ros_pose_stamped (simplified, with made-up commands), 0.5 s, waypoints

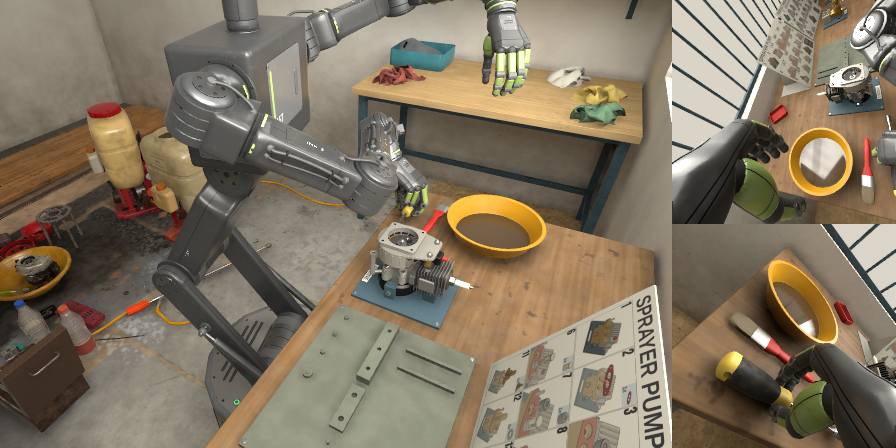R 357 128 843, -2 -10 -99, 95 -30 2, 19, tips 15 30 124, 23 63 125, 6 65 125, -10 43 56, -22 42 51. L 506 200 1154, -1 0 -100, -37 93 0, 58, tips 15 -10 125, 21 -84 126, 4 -84 126, -13 -84 121, -27 -86 109. Base. Camera 446 -794 1476, -24 77 -60, 96 28 -2
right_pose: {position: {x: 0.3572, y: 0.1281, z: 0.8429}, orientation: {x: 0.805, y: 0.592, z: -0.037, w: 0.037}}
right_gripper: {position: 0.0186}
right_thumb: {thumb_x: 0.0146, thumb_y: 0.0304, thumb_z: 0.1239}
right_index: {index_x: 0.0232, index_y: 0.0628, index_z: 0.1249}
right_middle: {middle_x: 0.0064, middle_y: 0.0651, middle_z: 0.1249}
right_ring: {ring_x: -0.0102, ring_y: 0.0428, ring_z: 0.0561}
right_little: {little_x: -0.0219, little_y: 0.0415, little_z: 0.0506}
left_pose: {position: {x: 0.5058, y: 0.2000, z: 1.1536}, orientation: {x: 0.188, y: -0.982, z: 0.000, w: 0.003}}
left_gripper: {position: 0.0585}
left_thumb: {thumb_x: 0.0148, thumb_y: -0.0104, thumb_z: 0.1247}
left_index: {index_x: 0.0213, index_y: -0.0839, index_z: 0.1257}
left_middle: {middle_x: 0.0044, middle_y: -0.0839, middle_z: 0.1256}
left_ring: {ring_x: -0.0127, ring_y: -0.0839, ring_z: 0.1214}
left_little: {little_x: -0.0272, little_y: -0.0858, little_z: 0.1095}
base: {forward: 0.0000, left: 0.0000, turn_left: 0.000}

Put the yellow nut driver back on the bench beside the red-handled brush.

right_pose: {position: {x: 0.3576, y: 0.1282, z: 0.8400}, orientation: {x: 0.805, y: 0.592, z: -0.038, w: 0.038}}
right_gripper: {position: 0.0036}
right_thumb: {thumb_x: 0.0167, thumb_y: 0.0566, thumb_z: 0.1138}
right_index: {index_x: 0.0218, index_y: 0.0505, index_z: 0.1209}
right_middle: {middle_x: 0.0056, middle_y: 0.0526, middle_z: 0.1199}
right_ring: {ring_x: -0.0106, ring_y: 0.0423, ring_z: 0.0559}
right_little: {little_x: -0.0212, little_y: 0.0407, little_z: 0.0513}
left_pose: {position: {x: 0.5058, y: 0.2001, z: 1.1536}, orientation: {x: 0.188, y: -0.982, z: 0.000, w: 0.003}}
left_gripper: {position: 0.0587}
left_thumb: {thumb_x: 0.0142, thumb_y: -0.0098, thumb_z: 0.1245}
left_index: {index_x: 0.0214, index_y: -0.0837, index_z: 0.1257}
left_middle: {middle_x: 0.0045, middle_y: -0.0842, middle_z: 0.1256}
left_ring: {ring_x: -0.0126, ring_y: -0.0841, ring_z: 0.1212}
left_little: {little_x: -0.0271, little_y: -0.0858, little_z: 0.1095}
